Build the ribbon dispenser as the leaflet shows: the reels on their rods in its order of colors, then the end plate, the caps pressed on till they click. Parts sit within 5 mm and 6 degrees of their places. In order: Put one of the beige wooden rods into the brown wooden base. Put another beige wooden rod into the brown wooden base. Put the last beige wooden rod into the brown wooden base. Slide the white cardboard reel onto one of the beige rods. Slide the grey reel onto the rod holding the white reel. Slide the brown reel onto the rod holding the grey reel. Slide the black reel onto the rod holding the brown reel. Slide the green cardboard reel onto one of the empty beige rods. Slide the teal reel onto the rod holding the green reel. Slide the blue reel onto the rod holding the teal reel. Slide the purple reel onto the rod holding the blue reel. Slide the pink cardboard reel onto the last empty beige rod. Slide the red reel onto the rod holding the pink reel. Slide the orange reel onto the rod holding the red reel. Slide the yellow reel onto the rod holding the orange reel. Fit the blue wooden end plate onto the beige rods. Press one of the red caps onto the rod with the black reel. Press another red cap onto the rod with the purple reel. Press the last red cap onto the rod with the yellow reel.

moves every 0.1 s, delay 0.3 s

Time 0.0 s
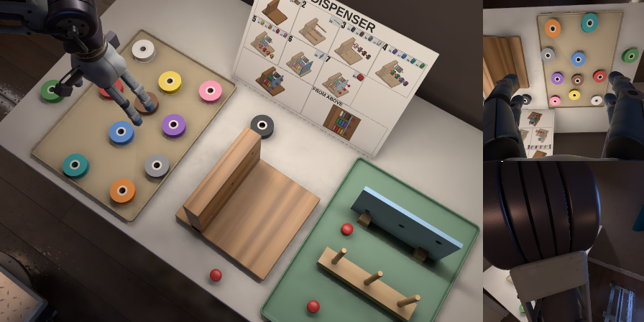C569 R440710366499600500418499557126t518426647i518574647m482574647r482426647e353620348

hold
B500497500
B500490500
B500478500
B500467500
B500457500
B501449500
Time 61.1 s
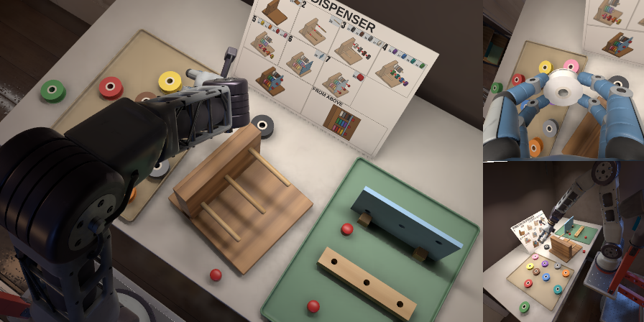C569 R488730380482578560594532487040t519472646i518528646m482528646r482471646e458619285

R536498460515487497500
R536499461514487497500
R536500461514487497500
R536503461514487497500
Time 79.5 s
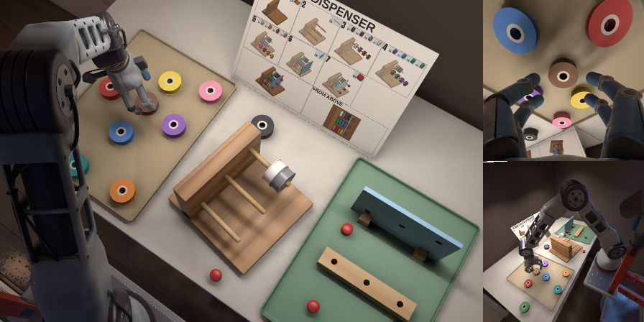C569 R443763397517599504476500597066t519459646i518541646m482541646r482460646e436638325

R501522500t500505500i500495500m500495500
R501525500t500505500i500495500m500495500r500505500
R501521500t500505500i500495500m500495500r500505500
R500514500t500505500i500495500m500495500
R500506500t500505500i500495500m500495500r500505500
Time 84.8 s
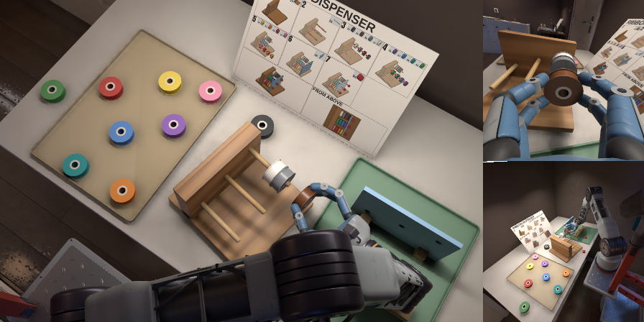C569 R535750327431514571569483570040t519472646i518529646m482528646r482471646e527663274

R488500512
R489500512
R491500510
R494500506
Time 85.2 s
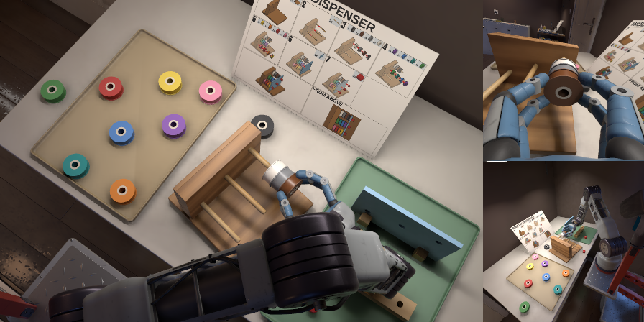C569 R530750332431514571569483570040t519472646i518529646m482528646r482471646e526661277

hold
hold
R500500500
hold
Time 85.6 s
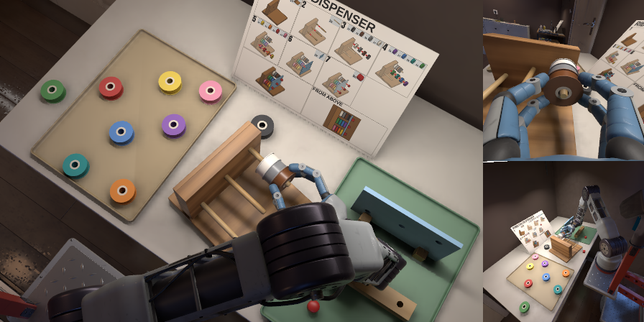C569 R527750336431514572569483570040t519472646i518529646m482528646r482471646e524660280

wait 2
Rt500508498i500488497m500489497r500512497
Rt500501500i500498500m500498500r500502500
R501500499t500499500i500501500m500501500r500499500
hold
Rt500499500i500501500
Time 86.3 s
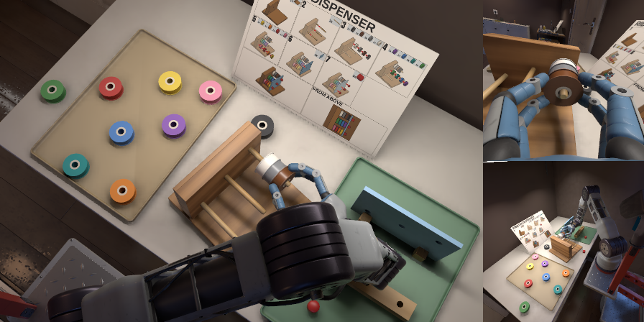C569 R527750336431514572569483570042t519472646i518529646m482529646r482471646e524660280

Rm500501500r500499500
Rt500496500i500504500m500504500r500496500
Rt500491500i500508500m500509500r500491500
R502500498t500490500i500509500m500510500r500490500
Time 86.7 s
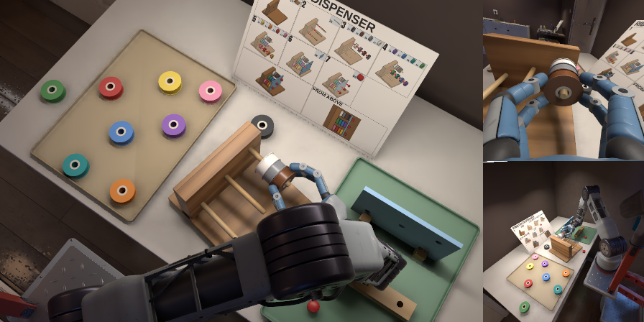C569 R527750335431514572569483570045t519470646i518531646m482530646r482469646e524660280

R506499495i500507500m500507500r500493500
R512497490498501500500
R517494487496503499500
R521488490491505498500
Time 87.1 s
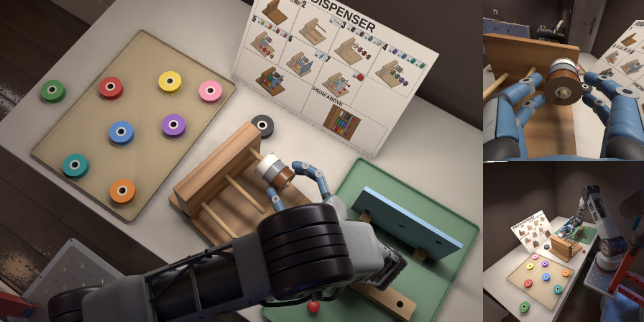C569 R527750335431514571569483570061t519461647i518538646m482539646r482461646e524660280

R522482495487507498500
R520477502485509498500
R518477508483510497500
R515478515482510497500
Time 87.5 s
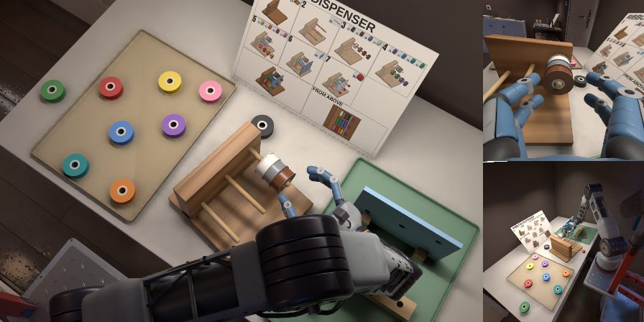C569 R535747331435521573573488568065t519459647i518541646m482541646r482459646e523658276

R512480520482510497500
R507485526483510497500
R502489530483510497500
R498493532483511497500
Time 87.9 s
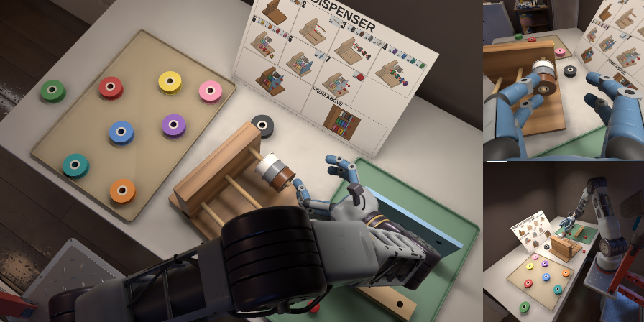C569 R542738335446541574581501559065t519459647i518541646m482541646r482459646e513646275

R495496532482511496500
R491500531482510496500
R489503531483510497500
R488505530483510497500
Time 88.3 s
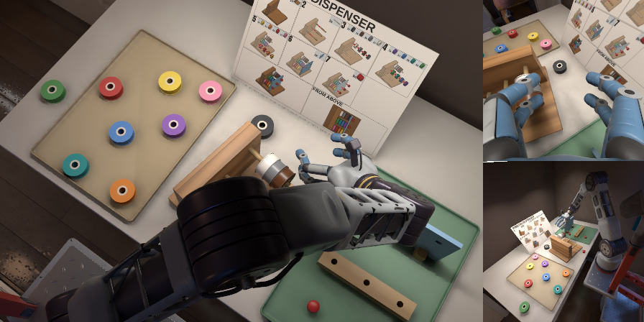C569 R543735347459561568589510545065t519459647i518541646m482541646r482459646e502637280

R487507530482510497500
R485509529482510497500
R485511528483510497500
R484512527483510496500
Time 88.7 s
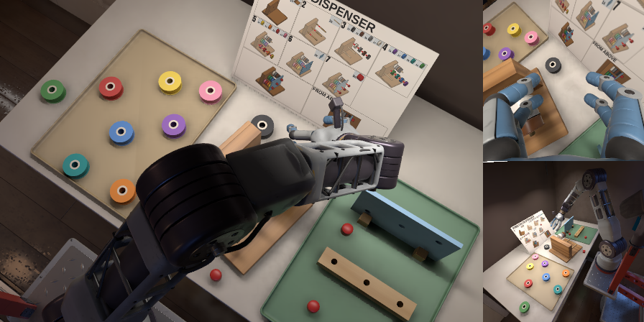C569 R538737359471578555595516528065t519459647i518541646m482541646r482459646e492633287

R483514525483510496500
R482516524483510497500
R482518522483511497500
R481520520483511497500
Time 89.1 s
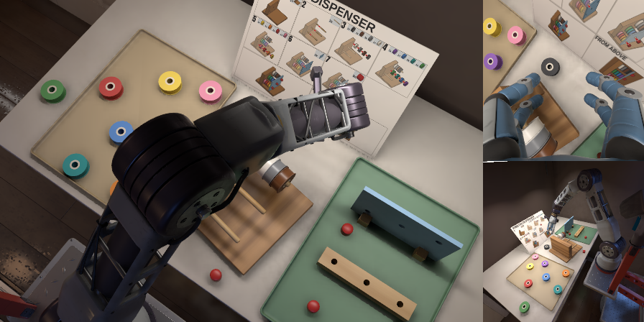C569 R531743371482592534598516508065t519459647i518541646m482541646r482459646e484633299

R480522517483510497500
R481524514483510497500
R481525510483510497500
R483524507483510497500
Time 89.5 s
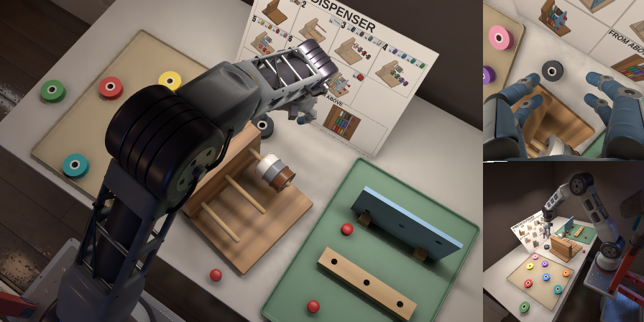C569 R525750378489598515599512492065t519459647i518541646m482541646r482459646e482636307

R485522504485509497500
R489517502489506498500
R493510500493504499500
R497505500
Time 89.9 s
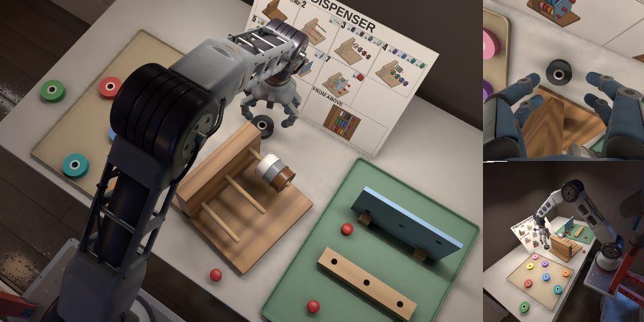C569 R518760381494599492597504477065t519459647i518541646m482541646r482459646e480643320

hold
hold
hold
R500506500t500504500i500496500m500496500r500504500
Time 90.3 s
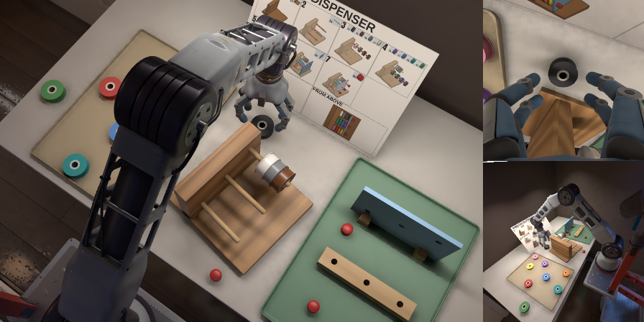C569 R515764381495598483596500472065t519459647i518541646m482541646r482459646e479648326

R500513499t500505500i500495500m500495500r500505500
R500522499t500505500i500495500m500495500
R500526499t500505500i500495500m500495500r500505500
R499523499t500505500i500495500m500495500r500505500
R499514500t500505500i500495500m500495500r500505500
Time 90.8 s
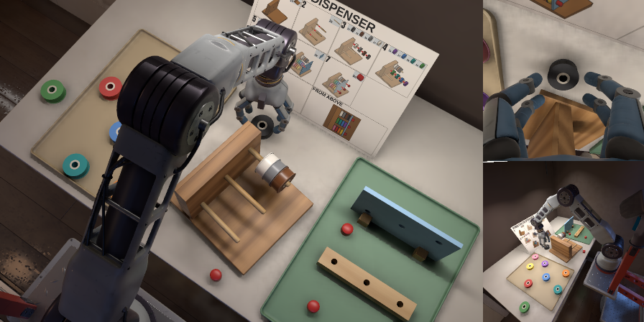C569 R515769381495598483596500472057t519463647i518537646m482537646r482463646e480650327

R500507500t500505500i500495500m500495500r500505500
Rt500505500i500495500m500495500r500504500
Rt499500500i500501500m500495500r500504500
Rt500503499i500496499
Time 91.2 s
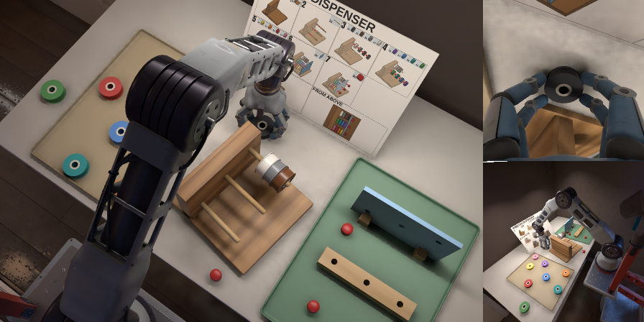C569 R515775381495598483596500472048t519468647i518532646m482532646r482468646e481653330

R500499500t500508498i500488498m500489498r500511498
R500495500t500514496i500480495m500482495r500518495
R500491500t500515496i500480495m500480494r500520494
R504484500502499500500
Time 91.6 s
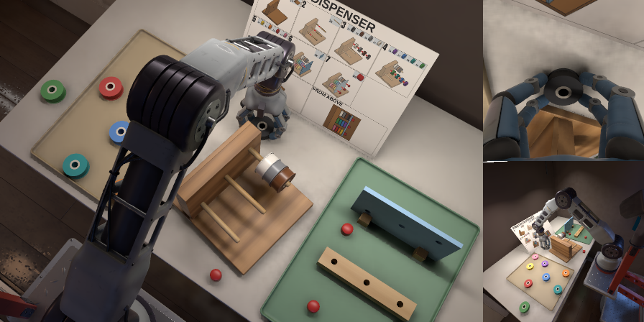C569 R515776381495598483596500472044t519470647i518530646m482530647r482470647e482653330

R508480500505497501500t500513496
R515477497509495502500
R520479494512493503500
R524479489515491503500
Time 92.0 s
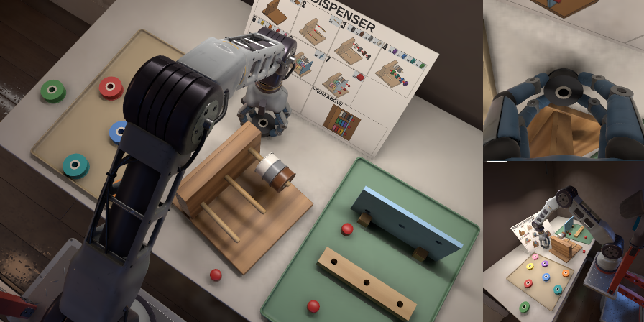C569 R516771381495599485596501473041t519472646i518529646m482528646r482471646e481651328

R524480485516490503500
R523479480517490502500
R521480478517490502500
R520479476517490503500
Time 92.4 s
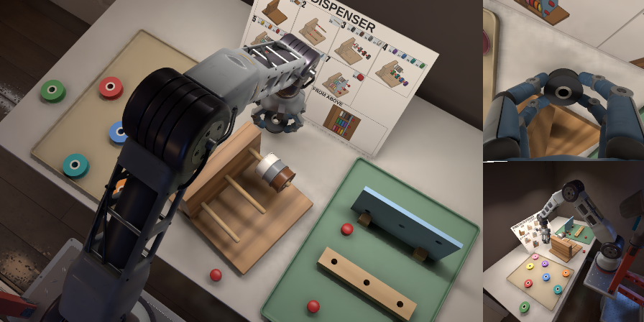C569 R526761377491599506599510486040t519472646i518529646m482528646r482471646e484642315

R519481475517490503500
R518481474517490503500
R516482474517490503500
R516483473517490503500
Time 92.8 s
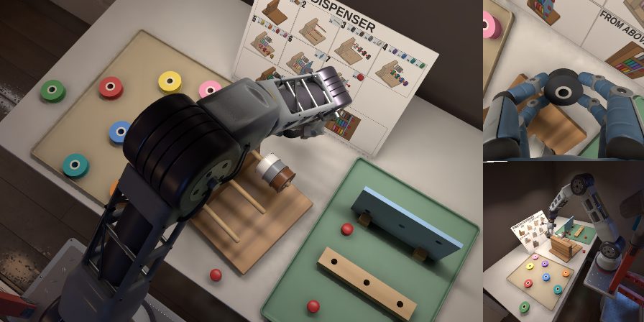C569 R534753369485595528599515504040t519472646i518529646m482528646r482471646e487636302

R515483472517489503500
R514485471517489503500
R513486471517490503500
R513487470517490503500
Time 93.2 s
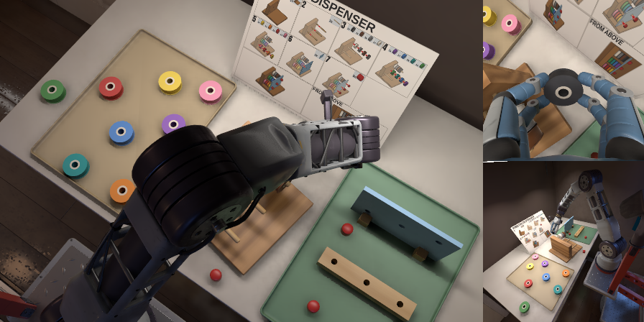C569 R539746360477586546597516519040t519472646i518529646m482528646r482471646e490634293

R512487470517490503500
R511490469517489503500
R510492468517489503500
R509496467517490503500
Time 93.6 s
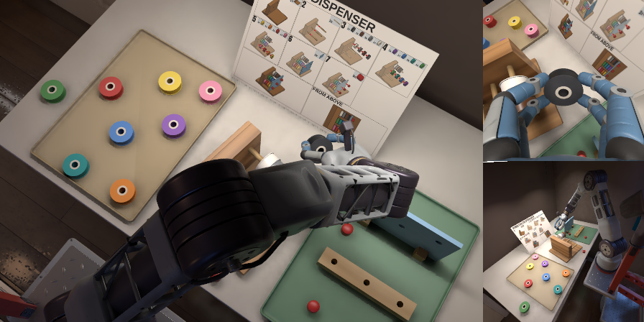C569 R545738346465569563592512538040t519472646i518529646m482528646r482471646e499636282

R506500466517490503500
R503507467517490503500
R500513470517489503500
R496519474517489503500
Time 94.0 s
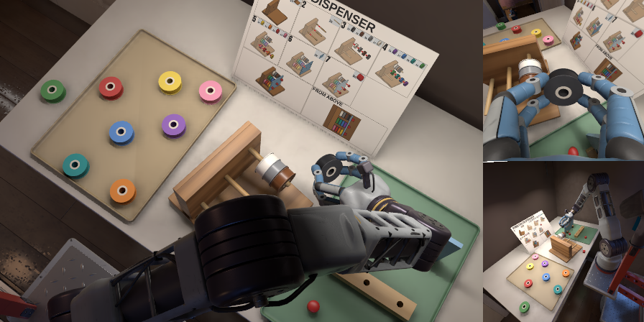C569 R548736335454554571585505552040t519472646i518529646m482528646r482471646e506640276

R493524479517490503500
R491526484516491503500
R491526489514492503500
R493520493511494502500
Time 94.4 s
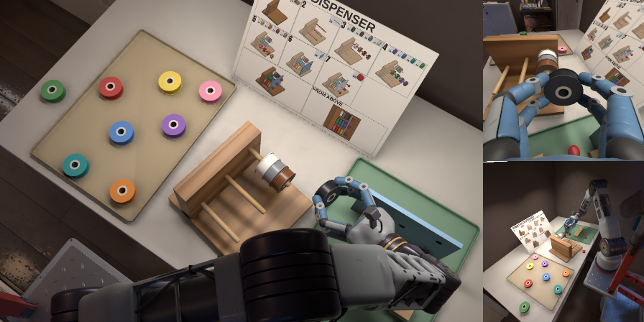C569 R547741323442534574577494564040t519472646i518529646m482528646r482471646e518650270

R495513497507496501500
hold
hold
hold
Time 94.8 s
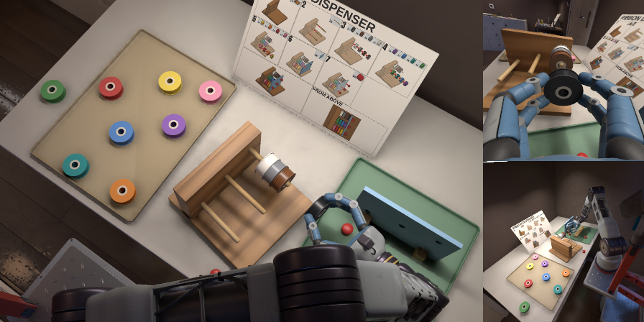C569 R544750319433518573571483569040t519472646i518529646m482528646r482471646e528663268

hold
R496500504500499500500
R491500509501499501500
R483500517
R478499522502500502500
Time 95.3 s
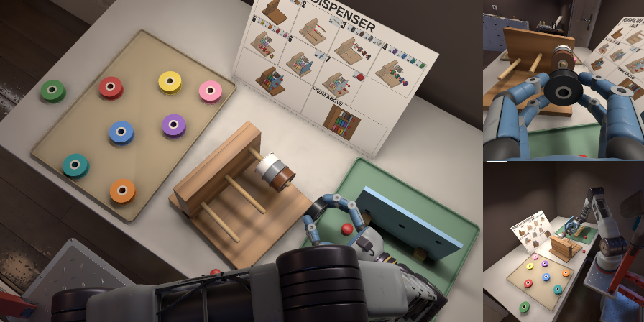C569 R544750319433517572570483569040t519472646i518529646m482528646r482471646e529665268

R477499522
R481500518501500501500
R484500515
R487500514
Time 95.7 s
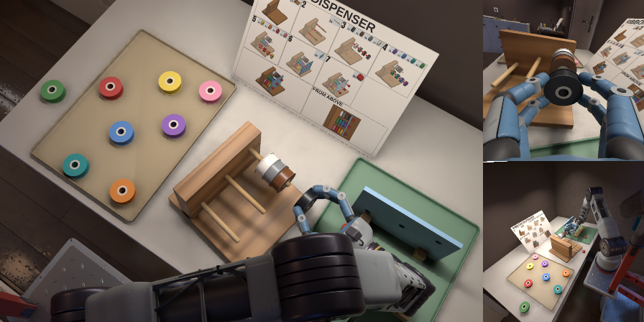C569 R536750326432514572570483570040t519472646i518529646m482528646r482471646e527663274

R487499513
R486499514
R485499515
R486499513
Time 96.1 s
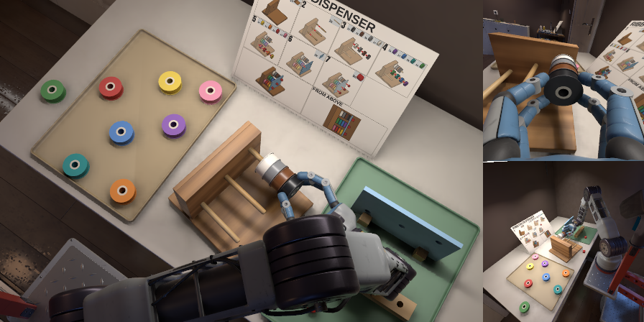C569 R530750332432513572570483570040t519472646i518529646m482528646r482471646e526661277

R490498510
R494499506
R497499503
R499500501
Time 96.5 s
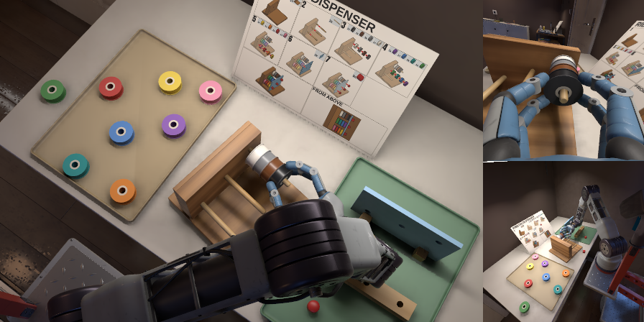C569 R525750337432513572570483570040t519472646i518529646m482528646r482471646e523659281

hold
hold
hold
Rt499506499i500490498m500490498r500510498
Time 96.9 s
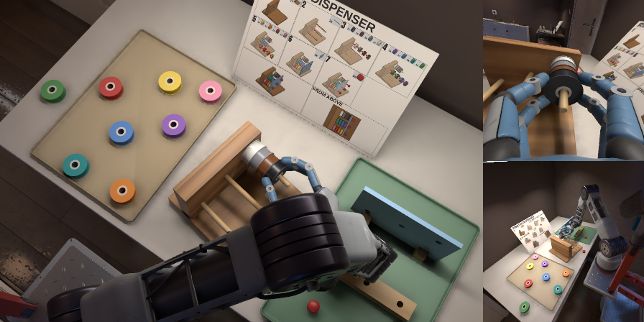C569 R523749339432513572570483570040t519472646i518529646m482528646r482471646e523659282

R501500499t500500499i500499500m500499500r500501500
Rt500499500i500501500m500501500r500499500
hold
Rt500499500i500501500m500501500r500499500
Ri500501500
Rt500496500i500505500m500505500r500495500
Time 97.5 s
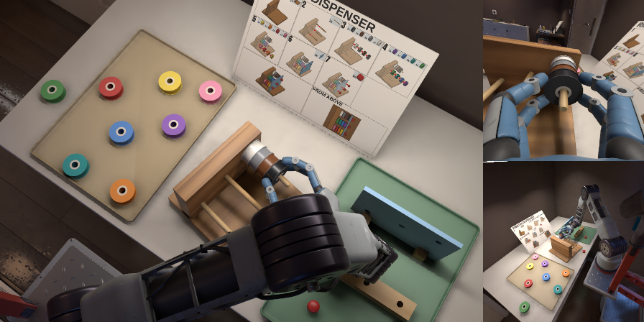C569 R523749339432513572570483570043t519470646i518530647m482529647r482470646e523659282

Rt500492500i500508500m500510500r500491500
R503500498t499491500i500509500m500510500r500490500
R506500494r500494500
R512500488
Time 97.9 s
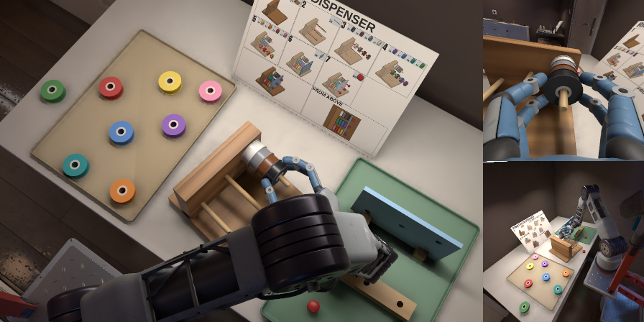C569 R523749339432513572570483570047t519469646i518532647m482531647r482468646e523659282

R516499483
R516491484499499498500
R510480488498498495500
R498467497496497491500
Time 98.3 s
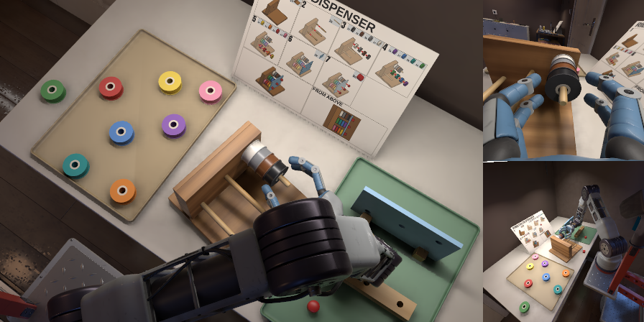C569 R526749336432513572570483570064t518460646i518540647m482541647r482460646e524659280

R485460506495496489500
R470460515494495487500
R461467520494494487500
R454475524494494487500
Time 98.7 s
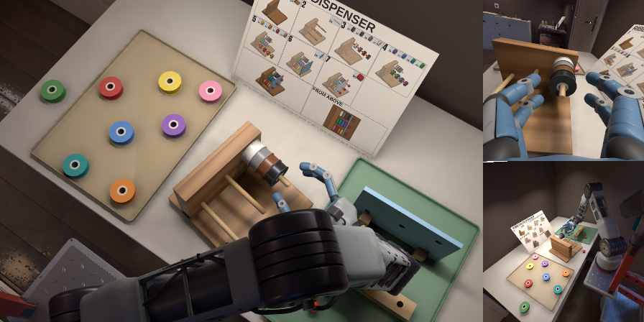C569 R530742331431520570567480572065t518460646i518541647m482541647r482460646e519653276

R451482526494495487500
R448488527494495487500
R448492527494495487500
R448496527494495486500
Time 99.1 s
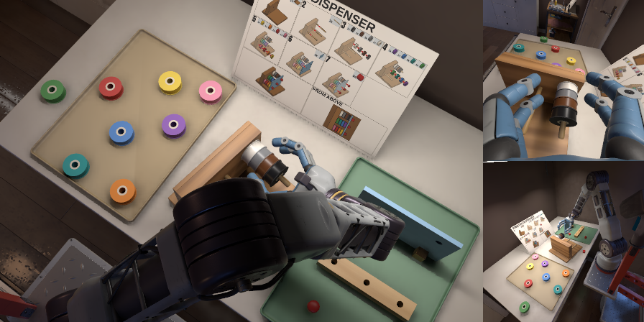C569 R514729339432538562557475578065t518460646i518541647m482541647r482460646e498635280

R448498527494495486500
R447501527494495487500
R447503527494495487500
R448504527495495487500
